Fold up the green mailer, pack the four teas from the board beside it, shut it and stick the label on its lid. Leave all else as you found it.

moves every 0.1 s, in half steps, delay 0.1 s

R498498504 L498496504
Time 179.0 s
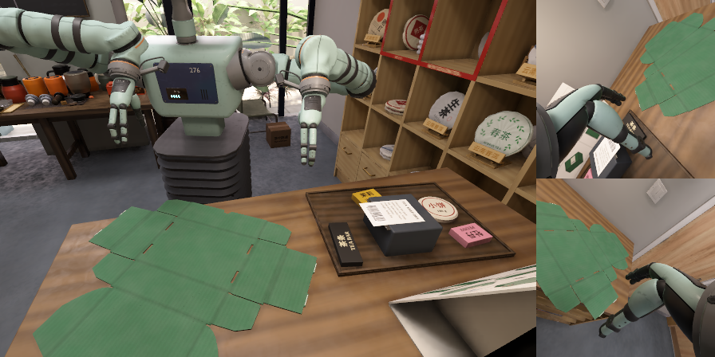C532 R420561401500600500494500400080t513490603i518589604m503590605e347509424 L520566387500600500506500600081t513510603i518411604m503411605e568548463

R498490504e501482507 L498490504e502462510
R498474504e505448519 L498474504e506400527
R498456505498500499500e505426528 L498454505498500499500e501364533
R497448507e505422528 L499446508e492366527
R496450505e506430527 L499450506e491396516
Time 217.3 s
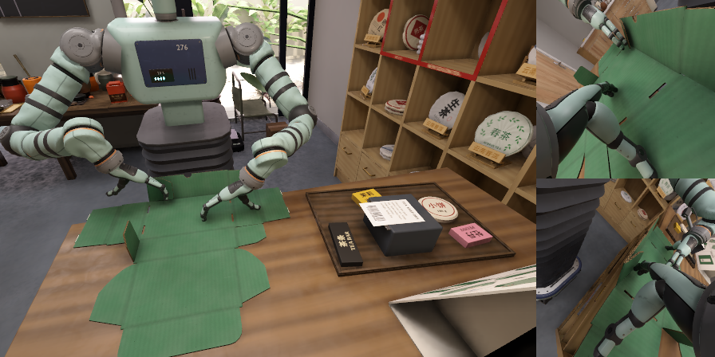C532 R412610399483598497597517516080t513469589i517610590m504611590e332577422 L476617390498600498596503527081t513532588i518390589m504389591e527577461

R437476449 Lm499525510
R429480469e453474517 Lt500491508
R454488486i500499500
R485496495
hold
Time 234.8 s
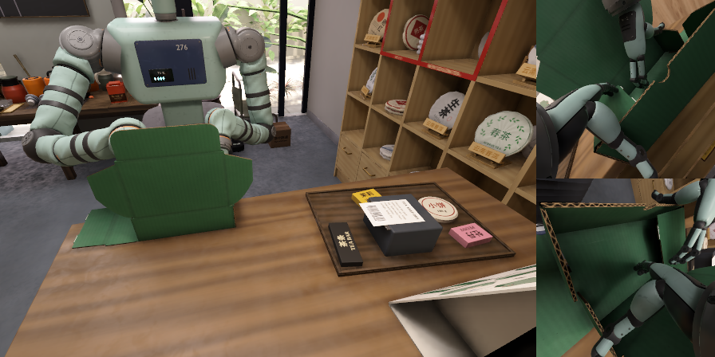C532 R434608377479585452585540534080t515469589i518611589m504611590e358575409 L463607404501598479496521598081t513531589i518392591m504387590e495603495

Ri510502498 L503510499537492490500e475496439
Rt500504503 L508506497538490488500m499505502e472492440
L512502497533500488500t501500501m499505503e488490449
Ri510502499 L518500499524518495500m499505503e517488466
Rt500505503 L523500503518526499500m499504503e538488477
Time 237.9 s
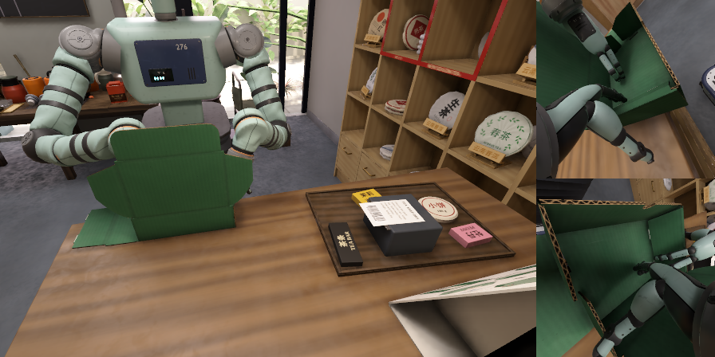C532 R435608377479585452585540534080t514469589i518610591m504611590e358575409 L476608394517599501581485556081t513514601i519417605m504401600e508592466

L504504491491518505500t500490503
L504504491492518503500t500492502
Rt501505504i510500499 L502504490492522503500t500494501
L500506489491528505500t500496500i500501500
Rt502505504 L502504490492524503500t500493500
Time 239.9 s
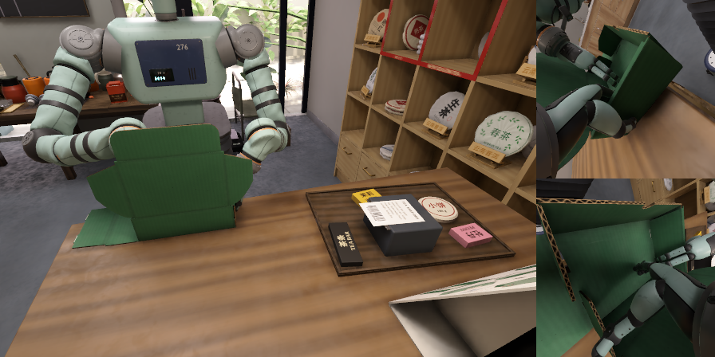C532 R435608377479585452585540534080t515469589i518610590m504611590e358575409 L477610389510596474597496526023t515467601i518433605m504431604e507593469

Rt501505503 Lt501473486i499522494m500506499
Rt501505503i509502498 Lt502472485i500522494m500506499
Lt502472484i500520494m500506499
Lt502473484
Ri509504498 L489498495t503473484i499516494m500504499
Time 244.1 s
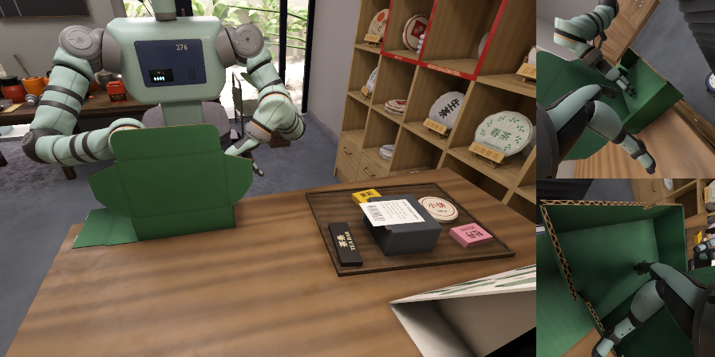C532 R435608377479585452585540534080t515468588i518611590m504611590e358575409 L482591397501599485594504534081t512525595i517394595m504392593e520587468

Ri510502499 L556464518514486517500i501494494e547474516
Rt500506504 L558468517513486515500t502502498i501496495e541476520
Ri510502498 L566494514504480515500i500497496
L573522508495476515500i500498496
L569526491493480512500
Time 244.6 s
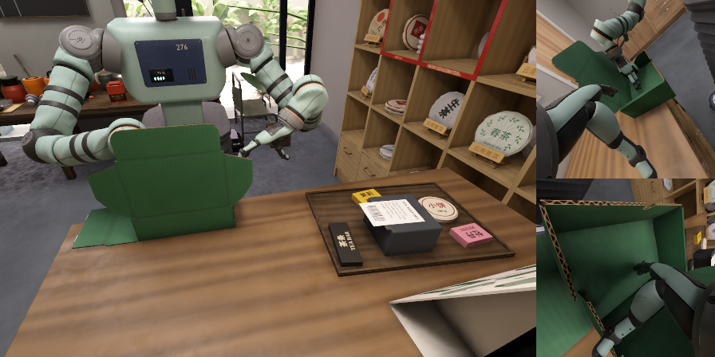C532 R435608377480585452585540535080t515468588i518611590m504611590e358575409 L498586402487599492586515550081t512531589i518390592m504389591e530582475

Rt501506505 L559518471493488510500i500499497
L543506442494498508500i500501499e488494458
Ri509502498 L526496422495508507500e486482428
L492494429497510503500
L464498452498508499500
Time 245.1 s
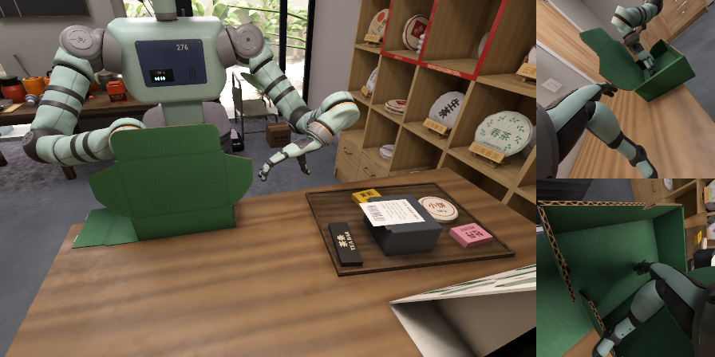C532 R435609377479585452585540534080t515469588i518610589m504611590e358575409 L510588389477596487582526551081t513531589i518390589m504389591e528582470

Ri509502499 L465500491
L475498526
L478504549500498500500
Ri509502500 L477510558500494500500e492532558
L464508556500488500500e479538558
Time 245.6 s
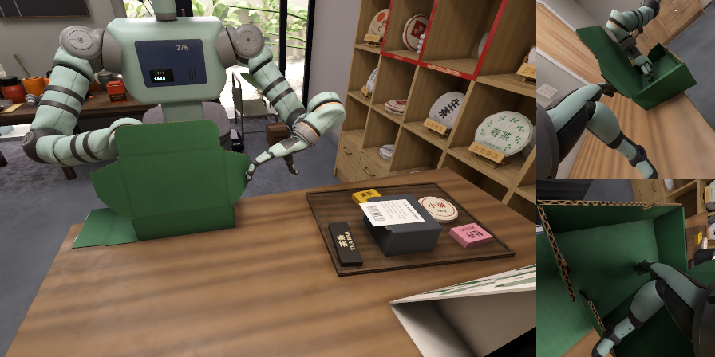C532 R435609377479585452585540534080t515469589i518610589m504611590e358575409 L502589393478597486582526551081t513531589i516390589m504389591e526584471

L450506548500484500500i503500501
L438498527500478500500
L432488505501474503500i505500501
L434486486501476503500e457520488
L439488471500480500500i504499499e454516471
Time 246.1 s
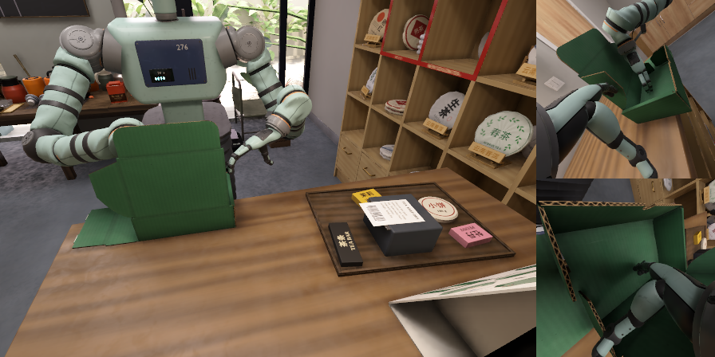C532 R435608377479585452585540535080t515469589i518610590m504611590e358575409 L487588401481597482569526567081t513531589i517391591m504389591e518593482

Ri509502498 L448490460500482500500i503498499e457508464
L459494454500482500500e460504463
Rt500506504i508502498 L473500453500484500500i499499499
L484504456498488499500i498500500m500497499
L492506457498492499500
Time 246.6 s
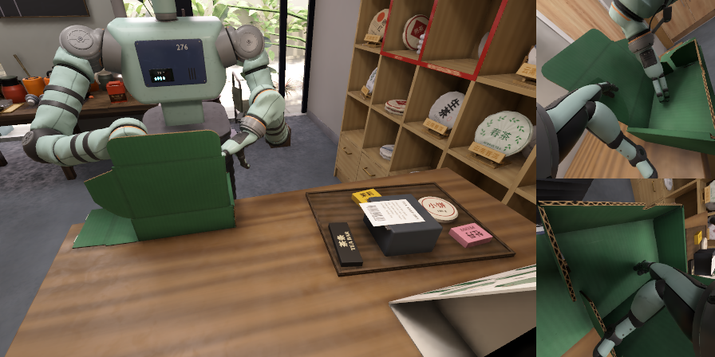C532 R435608377479585452585540534080t513469588i518610589m504611590e358575409 L475587391485597479557526578081t513531589i520390590m504392592e507595473

Rt503505504 L495508461500494500500m499496499
L498506475m499495498
Rt507505505 L500502496
L501494538503500497500m499494497e505508519
Ri508501499 L500486579509498495500e515510540
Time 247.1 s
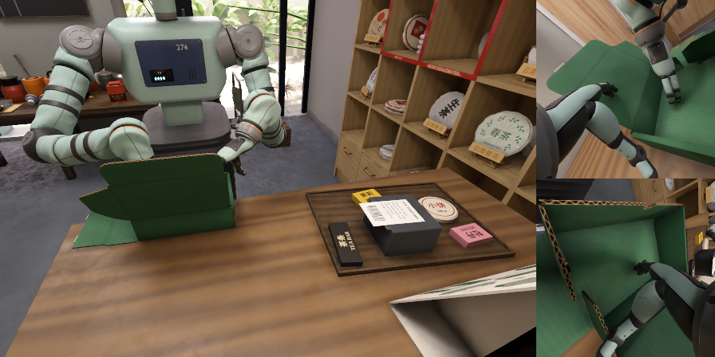C532 R435608377479585452584541535080t511469589i518611589m504611590e358575408 L474588387486597478554526580081t513531589i518389590m504390591e504595469

L501482592511498494500e528506545
L503484589510502491500e536498538
Ri508501500 L504494561510510487500m499500500e538490517
Ri509501500 L505502528512518483500m500501501e539482491
Rt502506504i509501500 L504506506511524481500m500503501
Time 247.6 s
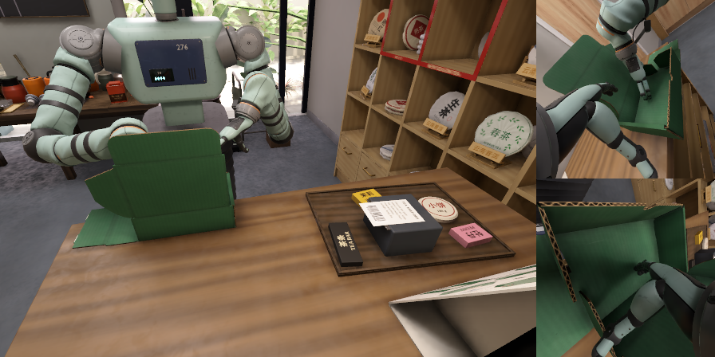C532 R435609377479585452585541534080t515469589i517610589m504611590e358575409 L474585407493599485557517581081t513531589i518389590m503386589e510596479

L503508493510526478500m501503501
Rt501506504 L503508488510526478500
Ri509501500 L501508487510528478500
L500508489510528478500
Ri509501500 L499506488507526479500e508476462
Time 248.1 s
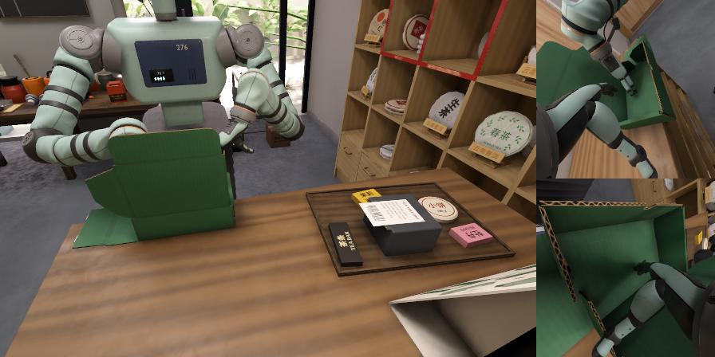C532 R435609377479585452585540535080t515469588i517610589m504611590e358575409 L475587406513599494578494563081t513531589i518389590m504389590e519588470

Ri509501500 L497506486507526479500e502478461
L496508485510526478500e504474460
Ri510501500 L494508484510526478500
L493510486508524477500
Ri510500500 L493522490509514475500
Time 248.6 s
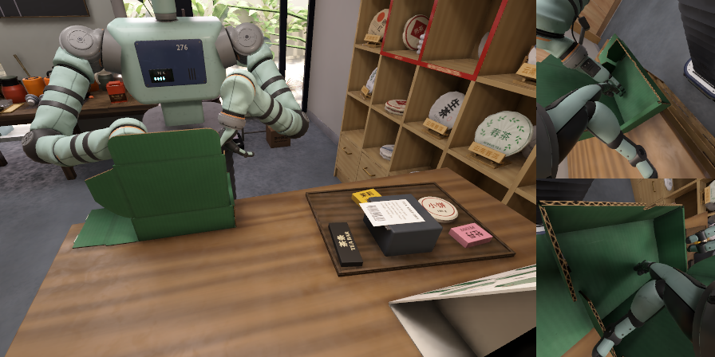C532 R435609377479585452585540535080t515469588i518610589m504611590e358575409 L474590403533594495587471540081t513531589i518389590m504389590e520581459

L492534492509506474500
L493544497508502477500e479504489
Ri509500501 L494552499505498485500e474520504
Ri509500501 L498552499503498493500e475530517
L500550500
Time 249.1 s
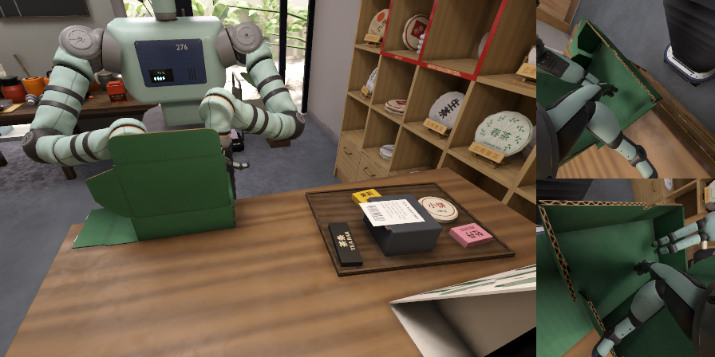C532 R435609377479585452585540534080t515469588i518610589m504611590e358575409 L473600402551586500581452534081t513531589i518389590m504389590e517579454

L502540501
L503528499
L503518499
hold
hold
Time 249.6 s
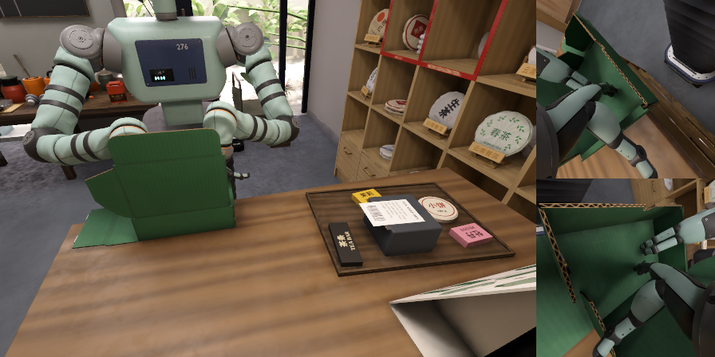C532 R435608377479585452585540534080t514469589i517610590m504611590e358575409 L473608402550587499582454534081t513531589i517390590m504389590e513585459

Ri510501499 Li502499499
R498518495
R498494495t503505504 Li503498499
R498466495
R490448498i503500500 Lm499500501
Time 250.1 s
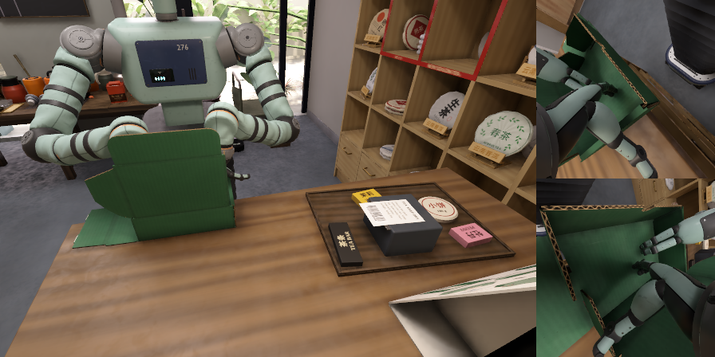C532 R435607377478585452584542534080t516472591i525611590m504611590e358574408 L473608402548588499583455534081t513531589i517391590m504389590e513586459

R479446504t498497498i494500500 L503512499503498488500
R473446506t497496497i492500500
R476450505i493499500 L500512500
R487472501t498497498e492488494
R496492498i498500500 Li501498499
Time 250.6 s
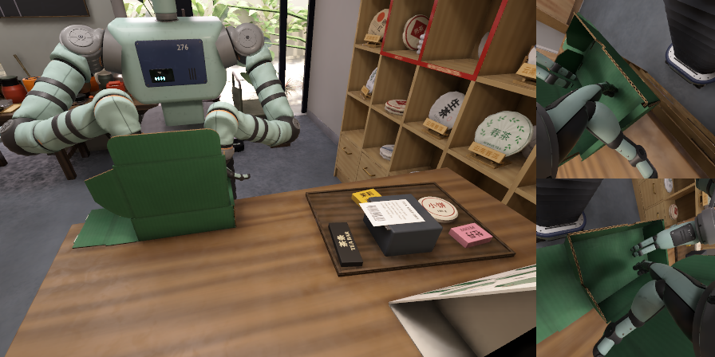C532 R429593378477584451583543534080t514470590i519610590m504611590e354566403 L473608402549587499582455534081t513531589i518391590m503390591e513585459

R499498497
hold
hold
Li501497499
R497500501
R496500500
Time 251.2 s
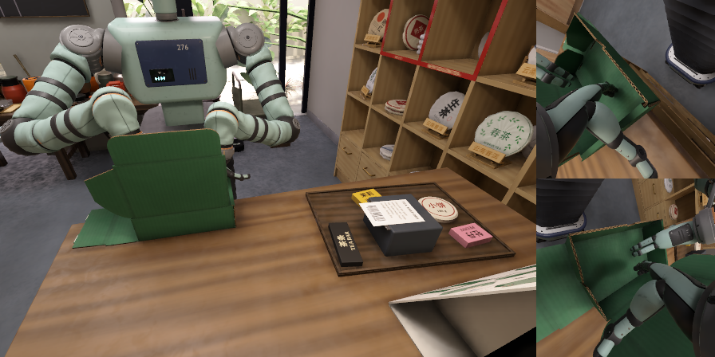C532 R429593378477584451583543534080t513469589i518610590m504611590e354566403 L473608402548587499583455534081t513531589i518391590m503389591e513585459

hold
R498498499 Li501497498
hold
hold
R462498501510510493500 Li500497497
R429498504521520487500
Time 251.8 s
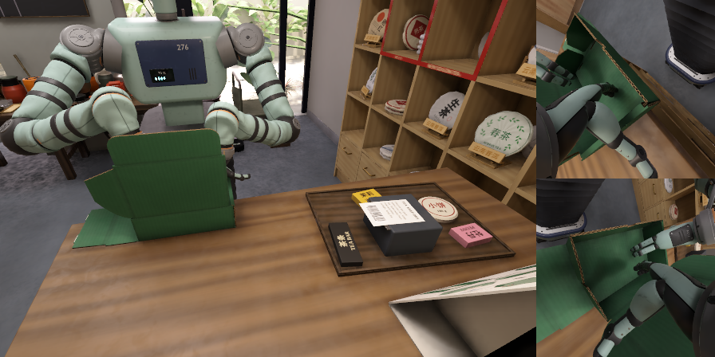C532 R429593378477584451583543534080t513469589i518610590m504611590e354566403 L473608402548588499583455534081t513531589i518390590m503389591e513585459

R417498505523524486500
R416498507523524486500e422502538
R420498509523524486500e424502543 Lm501500500
R422498507523524486500e426496544
R424498508523524486500e430492546 Lm501499499
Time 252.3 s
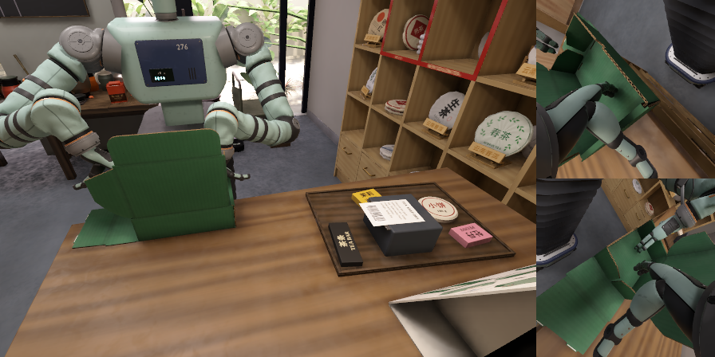C532 R406593382481595477595523520080t513469589i518610590m504611590e332566412 L473608402549587499582455534081t513531589i518391590m503390591e513585459

R424498508523524486500e433490549
R423504510522522485500e438494558
R425516511519520482500
R429540513512516477500 Li500496498
R431562513504514471500
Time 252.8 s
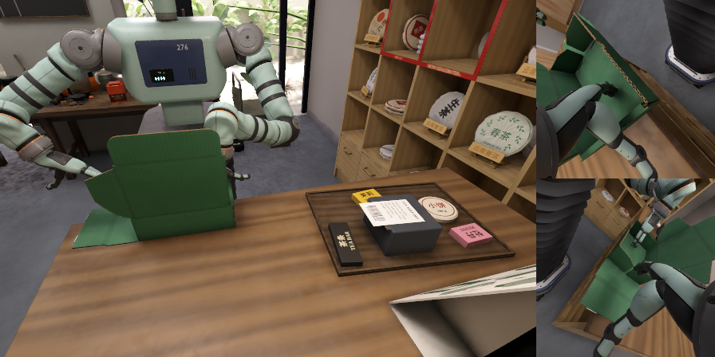C532 R385595386496600498600504503080t513469589i518610590m504611590e314565428 L473608402549587499582455534081t513531589i518390589m504389590e513585459

R433570514500516470500e486556612
R438568517499516471500e499554607
R449558521497520472500
R460548526496524474500
R465542526496524479500
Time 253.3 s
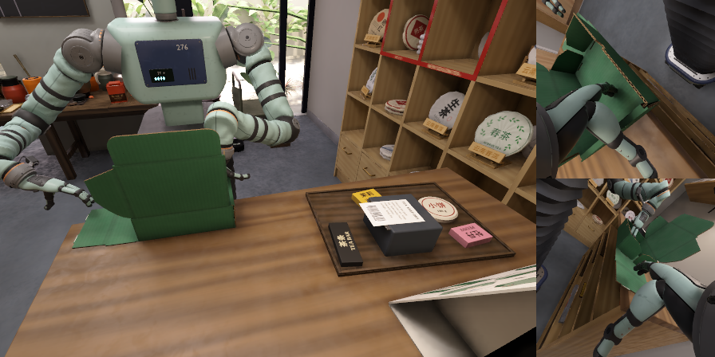C532 R369613391525597496596475486080t513469589i518610590m504611590e310578458 L473608402549587499582455534081t513531589i517391590m504389590e513585459

R467542525496524479500 Li501495497
R478552516495518481500 Li502495497
R492560508496512485500
R513554495497502486500
R532542488497492488500
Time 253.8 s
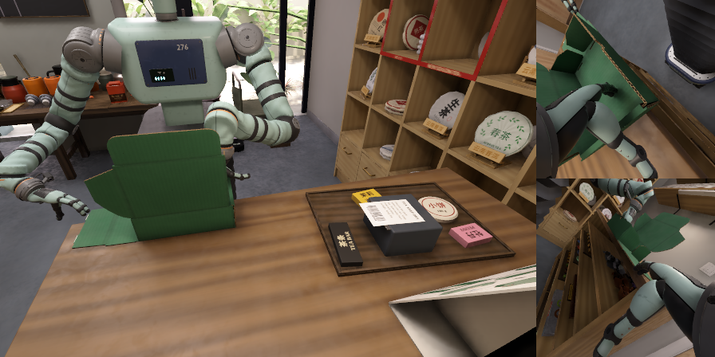C532 R364627396541590486586456472080t513469589i518610590m504611590e319587476 L473608402549587499582455534081t513531589i517390590m504389590e513585459

R540512485497486492500
R538482484498484495500
R526458492501492498500 Li502496496
R517440501502504501500e486490507
R515432505503508503500m499500500e485488515
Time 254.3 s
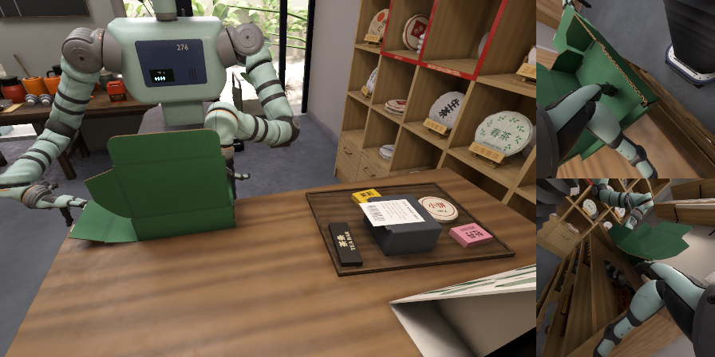C532 R373624394548587489585451481080t513469589i518610590m504611591e322590470 L473608402549587499582455534081t513531589i518390590m504389590e514585459

R521432503504508506500 Li502495497
R530436500505510509500m499500500 Lm500500501
R538440499506512511500
R542440499508512512500
R546442499510512511500
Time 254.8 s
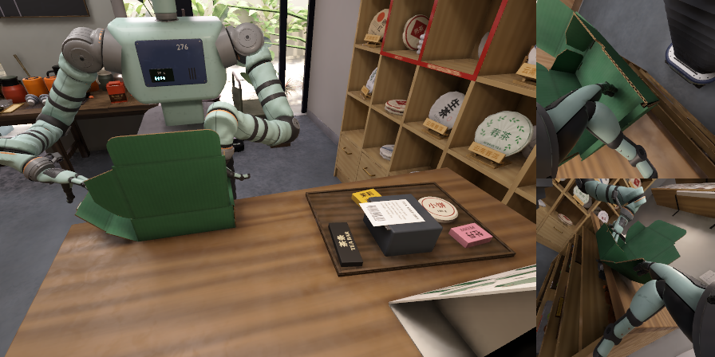C532 R380608394540591488586459471080t513469589i518610590m503610591e317585471 L473608402549587499582454534081t513531589i518390590m504389590e513585459

R556452501510514511500e498496460
R564464504509518510500m501500500e514508458 Lm499501501
R567468506509520508500e521512452
R570472505510522507500i501502499e531516448
R571486507507526503500e550532465
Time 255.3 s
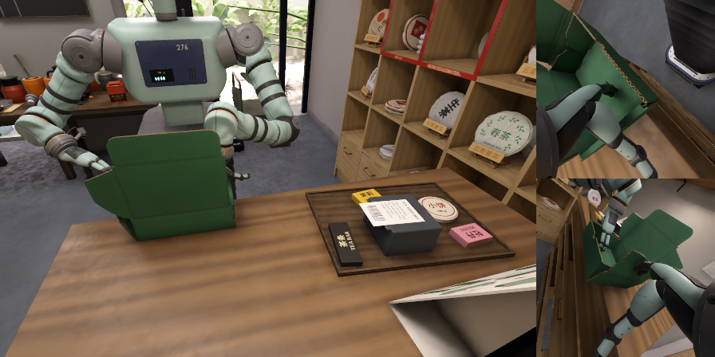C532 R397595396527596492584473452080t513469589i517609590m504610591e317585458 L473608402549587499582455534081t513531589i517390590m504389591e513585459

R572500510505532498500i501502499e571548492
R574506511504534495500i501501499e587556505 Li503495496
R575508509503532497500e597552512
R564516499501532498500i503500499e593542521
R551522489497532501500
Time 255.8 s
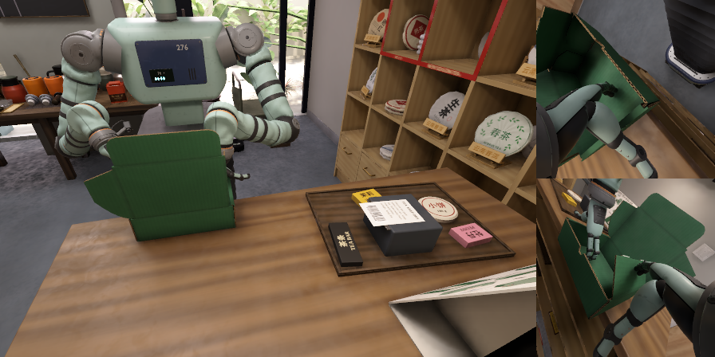C532 R417596398525596488564474428080t513469589i517611589m504610591e337597455 L473608402549587499582455534081t513531589i518390590m504389591e513585459

R542528490497532503500
R536532494496532505500 Li503495497
R527538499498530510500i501499501e546510525
R519540502501526513500e530504507
R510534502508520517500i499499501e529502493 Li503495497
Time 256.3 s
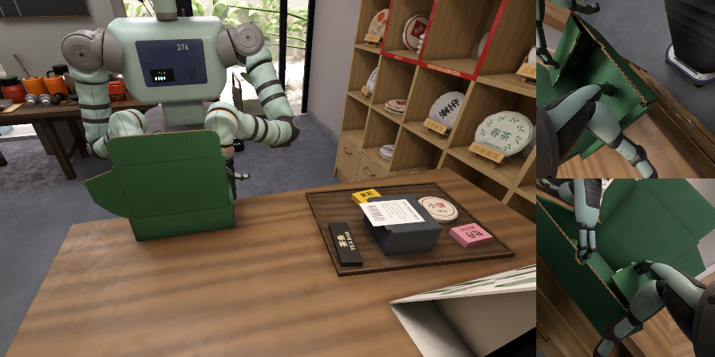C532 R427604397515596478541474413080t513469589i519611589m504611590e356603463 L473608402549587499582455534081t513531589i518390589m504388590e513585459

R505526502517512521500m499499501e538502482 Lm499502501
R501518503523508521500e548500480
R497510501525508522500e555500480
R496504498525508522500m500496503e559496480 Li503496497
R493502497524506524500e556494481 Lm501500500
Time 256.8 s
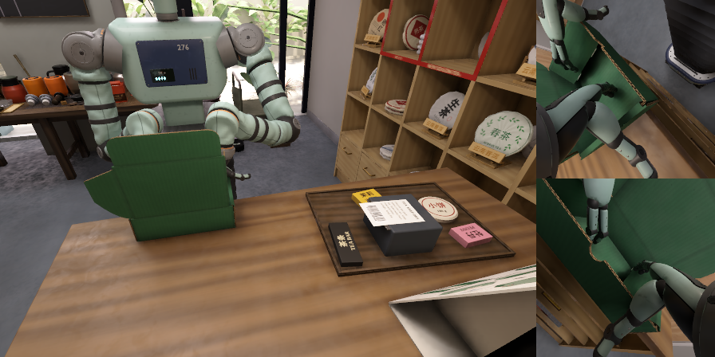C532 R428609398495600494534496406080t513469589i518610590m504614589e367603459 L473608402549587499582455534081t513531589i518389589m503390591e513585459

R487498494519494517500m499495503e526494476 Li503497498m501499500
R482496492516478509500t499500500m499495503e494494469
R479496489515472506500m498495503e481494463 Li503498499
R481496489515472506500t498500499e480492461 Li502499499
R481496487515472506500t500500499e478490460
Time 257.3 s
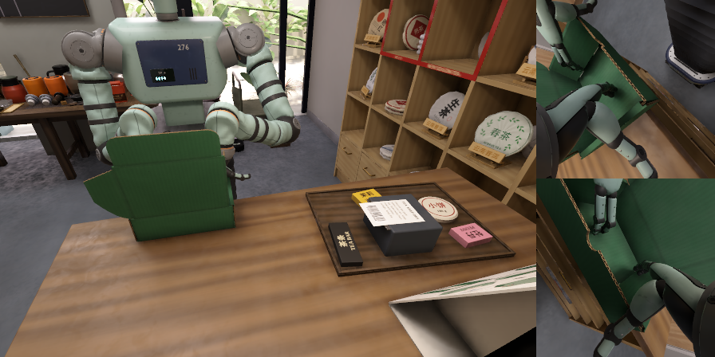C532 R424608397482598507547515413080t512469589i518610590m504610591e371602451 L473608402549587499582455534081t513531589i518389589m503390591e513585459

R482496486515472506500e475488456 Lm501499499
R482498486513472506500t501500500e474486456 Lm501498499
R483498484514472504500e472482455 Li502499499
R484496482515472505500m499499500e483482460
R486496483515474506500m498500500
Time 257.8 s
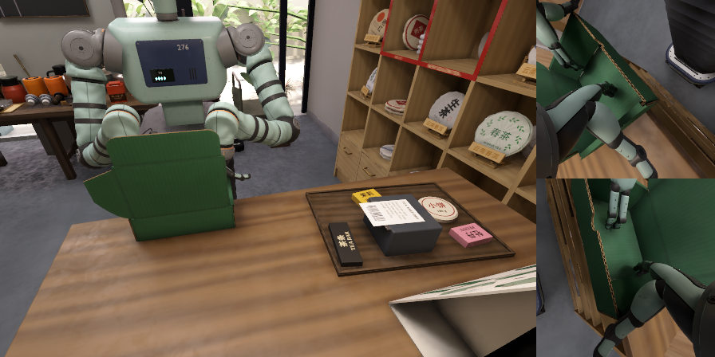C532 R420607394473596513567528432080t513469589i518610590m504609592e364598439 L473608402549587499582455535081t513531589i518389588m503390591e513585459

R491498490509484504500
Rm498501500 Li502499500m501497499
R496500498
Rm499501499 Li501500501
R497500497501498498500t500503503i500497503m500497503 Lm501497499
R498502484500486496500t500508507i500492507m500491507
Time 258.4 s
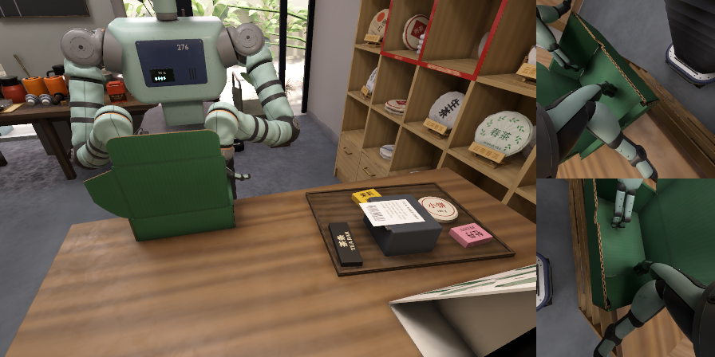C532 R418607393470594515573533440080t513469589i518610590m503610591e363596435 L473608402549587499582455534081t513531589i518389589m503390591e513585459

R498504471499474493500t500512509i500489509m500488509 Lm501497499
R500502465496468489500t500510508i500488509m500487509
R502502466495466487500t500507505i500487508m499487508 Li501501501m501497499
R500504470494466489500i500486507m499490505
R501504472492466488500t500504502i500486505m499502498
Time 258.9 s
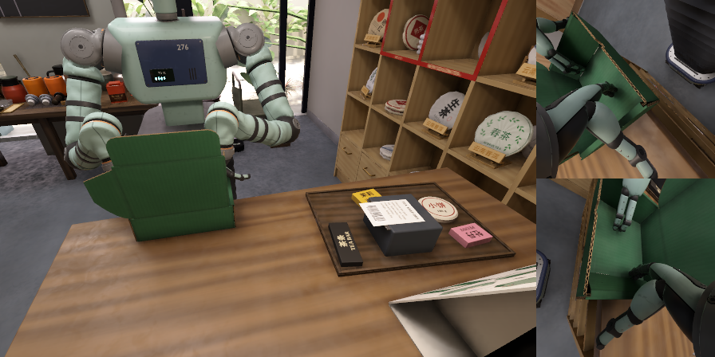C532 R419608386475597505588525460080t513480598i518597600m505598601e360594432 L473608402549587499582455534081t513531589i518389589m503390591e513585459

R502504475492466488500t500505503i500488503
R503504479492468488500t500507503i500494501e499500502 Lm501496499
R502502486493474490500t500507503i499499500e500502504 Li501501502
R500502489494480493500t500510503e499502502
R500504491494482493500t500510502i499500500
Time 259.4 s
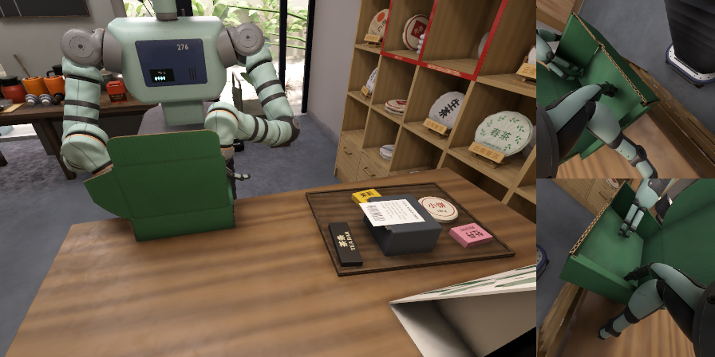C532 R420609380486599493598513487080t513488603i519583605m504599599e359593431 L473608402549587499582455534081t513531589i518389589m503390591e513585459

R501504492494482493500t500509501
R502504490492476492500t500505500
R502506490492472492500t500506500 Li501502501m501497498
R501504494496482494500t500510500
Rt500512500
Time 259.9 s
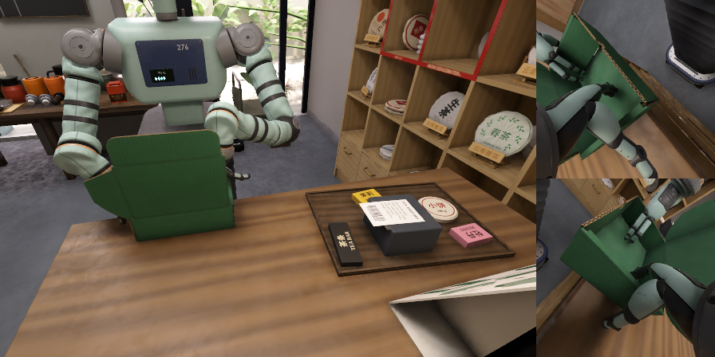C532 R422610377495599484599506509080t513500604i518585605m504600599e358593430 L473608402548587499582455534081t513531589i518389590m503389591e513585459

Rt500511500i500499501 Li500502501
Rt500503501i500492502m500498501
hold
Rt500502500i500489501m500494503 Lm501499500
R499498497497498501500 Lm501500500
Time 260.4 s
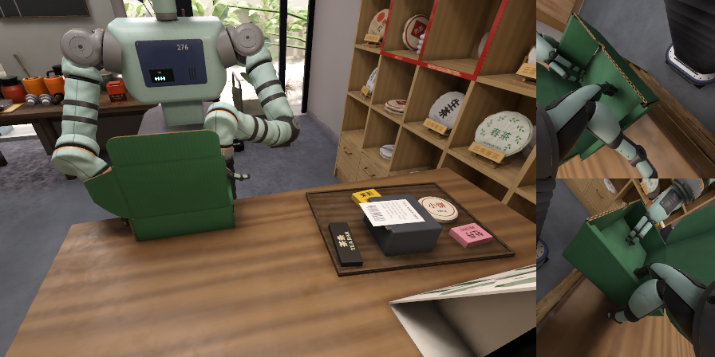C532 R422610377497599484599505511068t513511605i518583606m504599600e358593430 L472608402548587499582455534081t513531589i518390589m504388590e513585459

R498500495486492496500t500505499i500492500m500495503
R499500493477488492500t500505499i500492500m500495503 Li501501502
R498500495485492495500t500505499i499492499m500495502 Lm501501501
Rm500495502
Rt500503500i499493500
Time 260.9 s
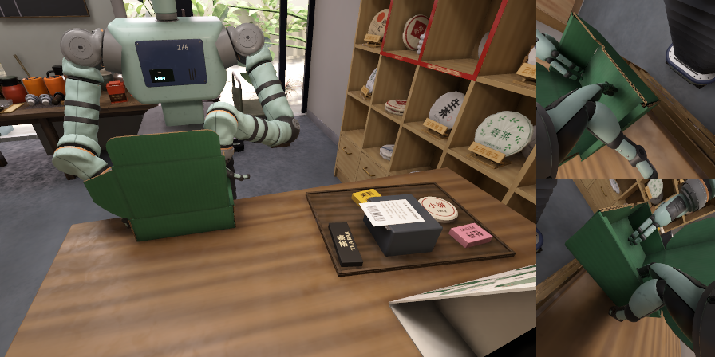C532 R422611376501596472599503517054t513516604i518574606m504591604e357595433 L472608402548587499582455534081t513531589i517390590m504388590e513585459

Rt500503500i500494500m500497501 Lm500501501
R498498499t500503500i500493500m500497501
Rt500503500 Lm500502501
Rm500497500
Rt500502500i500495500 Lm499502502
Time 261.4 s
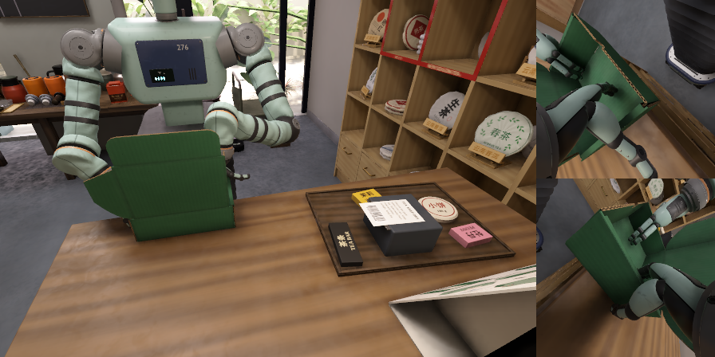C532 R422611376501596472599503517045t513520604i518569605m504586606e357595433 L472608402548588499583455534081t513531589i518390590m504388590e513585459

Rt500502500i500494500m500498500
Rt500503499m500498500 Lm499501501
Rt500503499i500493499m500498500
Rt500504499i500493499m500497500
Rt500504499i500492499 Li501500500
Rt500505499i500491499m500497500
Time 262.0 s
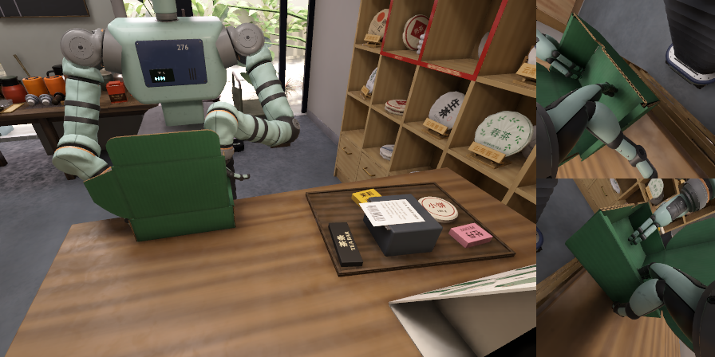C532 R422611376501596472599503517038t513524603i518567605m504582605e357595433 L472608402548588499583455534081t513531589i517390590m504389591e513585459

Rt500505499i500490499m500497500 Li502500500m498501501
Rt501506499i500489499m500497500
Rt501506498i500488498m500497500
Rt501508498i499487498m500497500
Rt501509498i499486498m500496500
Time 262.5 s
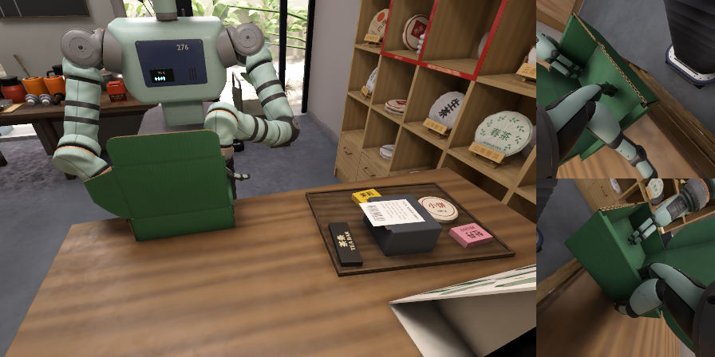C532 R422611376501596472599503517031t513528603i518565605m504578605e357595433 L472608402548588499583455534081t513531589i517390590m504389591e513585459

Rt501510497
Rt501511496i500485497m500497499
Rt501513496i500483497m500497500
Rt501514495i500482496m500497500 Lm498501501
Rt501515495i499481496m500497500
Rt502517493i499480495m500497499
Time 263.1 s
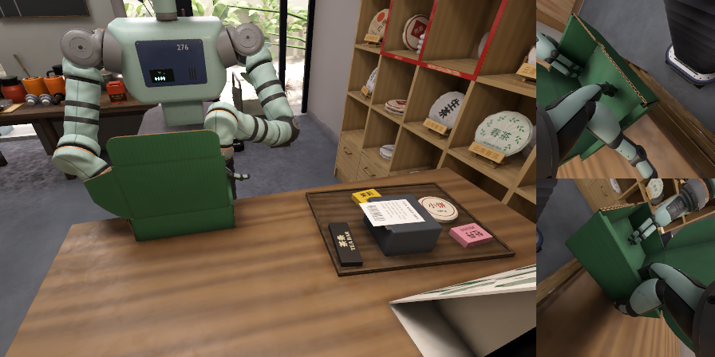C532 R422611376502596472599503517026t513530603i518565606m504572605e357595433 L472608402548587499583455534081t513531589i517390590m504389591e513585459

Rt502518493i499479495m500497499 Lm498501501
hold
Rt502520492i499477494m500498500 Li503500501
Rt502521491i499476494m500498500
Rt503522490m500497500
